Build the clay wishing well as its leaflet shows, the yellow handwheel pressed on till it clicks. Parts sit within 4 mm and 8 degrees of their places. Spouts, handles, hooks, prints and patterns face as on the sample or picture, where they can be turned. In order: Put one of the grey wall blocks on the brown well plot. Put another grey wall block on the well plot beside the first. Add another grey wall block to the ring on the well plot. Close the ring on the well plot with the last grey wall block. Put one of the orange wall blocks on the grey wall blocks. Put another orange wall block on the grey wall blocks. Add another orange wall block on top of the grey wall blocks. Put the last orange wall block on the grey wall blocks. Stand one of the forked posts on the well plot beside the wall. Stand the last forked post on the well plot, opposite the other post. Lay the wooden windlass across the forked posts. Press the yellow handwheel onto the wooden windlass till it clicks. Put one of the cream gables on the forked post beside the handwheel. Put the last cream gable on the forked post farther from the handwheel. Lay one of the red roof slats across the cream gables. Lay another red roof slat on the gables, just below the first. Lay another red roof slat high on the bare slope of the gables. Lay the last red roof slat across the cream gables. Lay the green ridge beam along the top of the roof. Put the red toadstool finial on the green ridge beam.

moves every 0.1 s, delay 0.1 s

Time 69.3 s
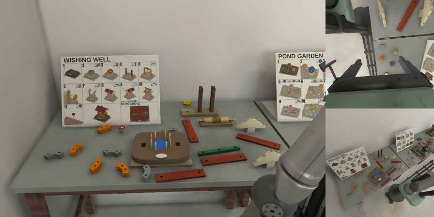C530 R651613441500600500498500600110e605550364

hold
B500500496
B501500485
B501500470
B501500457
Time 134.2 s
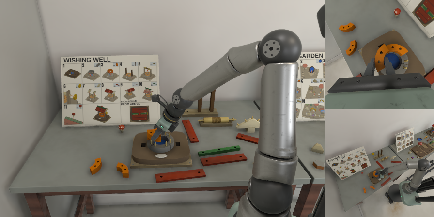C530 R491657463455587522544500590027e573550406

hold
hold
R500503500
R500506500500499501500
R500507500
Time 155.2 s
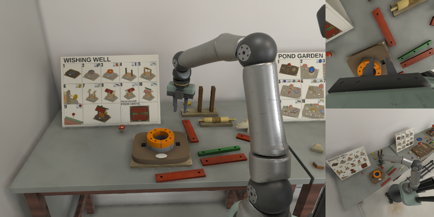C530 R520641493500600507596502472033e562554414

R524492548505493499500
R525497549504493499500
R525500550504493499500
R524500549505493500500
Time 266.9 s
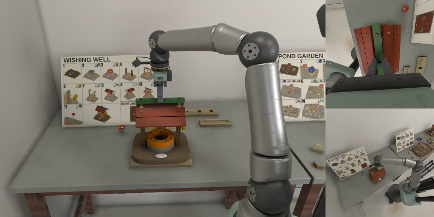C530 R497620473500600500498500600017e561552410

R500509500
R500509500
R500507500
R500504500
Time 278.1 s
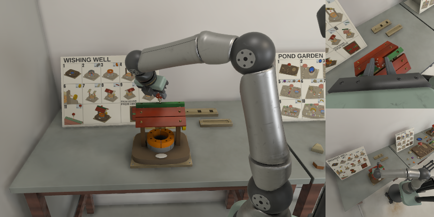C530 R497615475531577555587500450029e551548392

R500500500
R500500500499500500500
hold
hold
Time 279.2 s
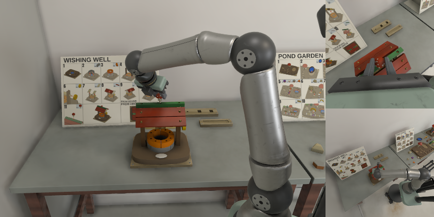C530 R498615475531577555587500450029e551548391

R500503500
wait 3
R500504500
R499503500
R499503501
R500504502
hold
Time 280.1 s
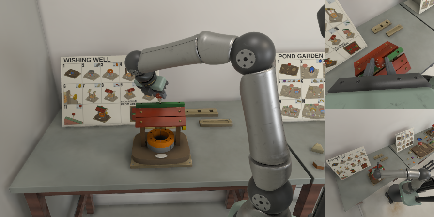C530 R497615475531577555587500450029e551548392

R501503501
R502503501
R502503500
R501504499
R500504499
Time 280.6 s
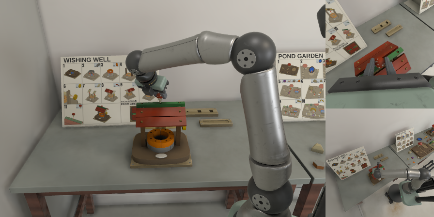C530 R498615475531577555587500450029e551548391

R500503498
hold
R499504499
hold
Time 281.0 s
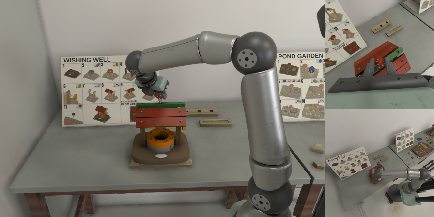C530 R498615474531577555587501450029e551548391

R498503500
hold
R499504501
R499504501
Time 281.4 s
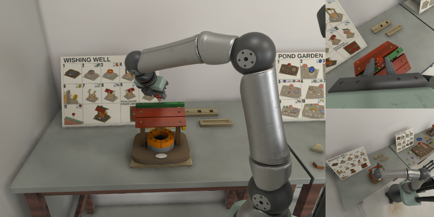C530 R497615474531577555587500450029e551548391

R498503501
R499503501
R500504502
R501503502
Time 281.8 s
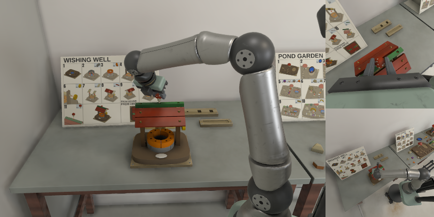C530 R497615475531577555587500450029e551549392

hold
R501504502
hold
R501503501
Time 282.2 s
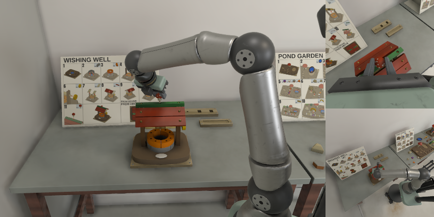C530 R497615475531577555587500450029e551549392

R502503501
R502504500
R502504500
R501503500
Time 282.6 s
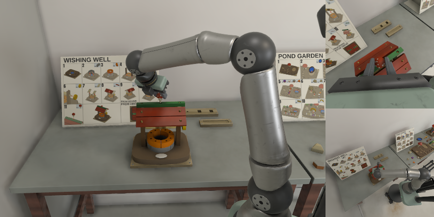C530 R498615475531577555587500450029e551548392

R501503500
R501504499
hold
R501503499
R500503498
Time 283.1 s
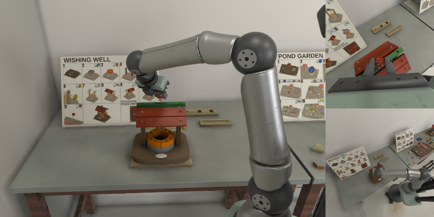C530 R498615475531577555587501450029e551548391

R500504498
hold
R499504499
hold
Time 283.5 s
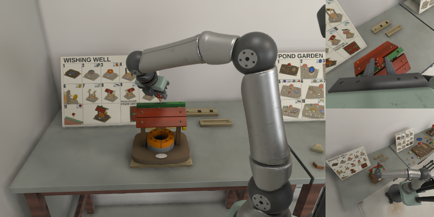C530 R498615474531577556587501450029e552548391

hold
R501500500
R501501500
R500503500
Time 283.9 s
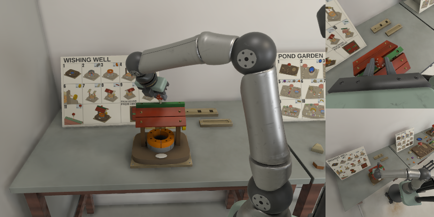C530 R498616474531578555587500450029e551548391

R500503500
R500503500
R500503500
R500504500
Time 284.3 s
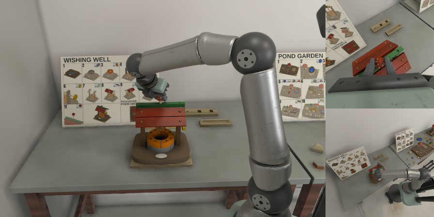C530 R498617474531578555587500450029e551548391

R500504500
R500503500
R500504500
hold
R500505501
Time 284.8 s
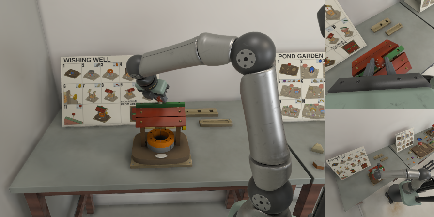C530 R498618474531577555587500451029e551548391

hold
R501504500
R501503500
hold
R500500500500500500500
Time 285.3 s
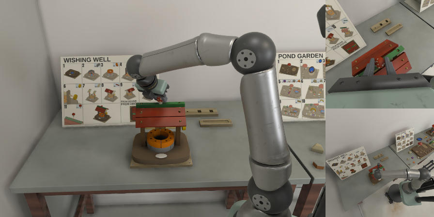C530 R498618474531577555587500451029e551548391

hold
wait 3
R500500500500500500511
hold
hold
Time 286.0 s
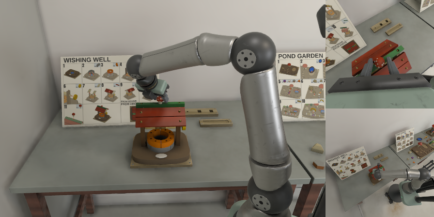C530 R498618474531577555587500451040e551548391

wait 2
R499495498
R498489496500500500530
R499479492
R501470487
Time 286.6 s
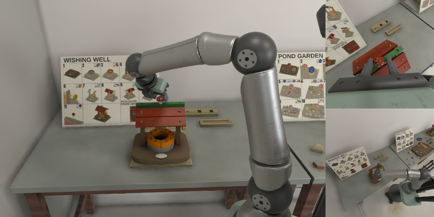C530 R498616473531577555587500451048e552548391

R510466480
R518465476
R521468476
R518473479
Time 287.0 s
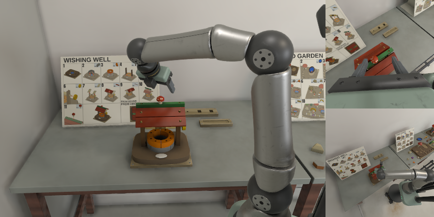C530 R502601465531577555587501451070e559546383

R512482486
R507489492
R503495497
hold
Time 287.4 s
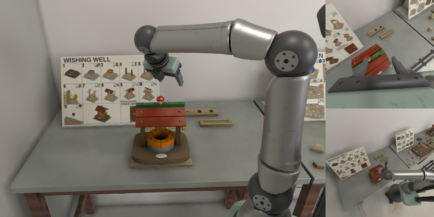C530 R507592458531577555587501451070e566545377

hold
hold
hold
hold
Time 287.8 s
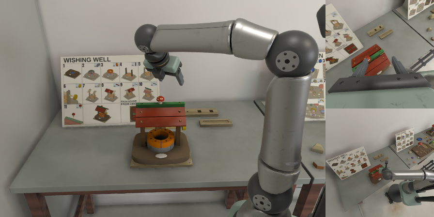C530 R508592458531577555587500451070e566545377

hold
hold
hold
hold
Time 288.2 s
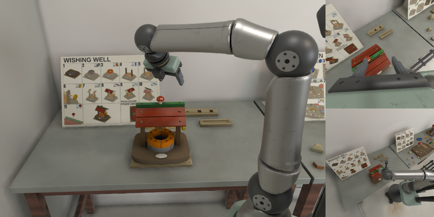C530 R508592458531577555587500451070e566545377

done
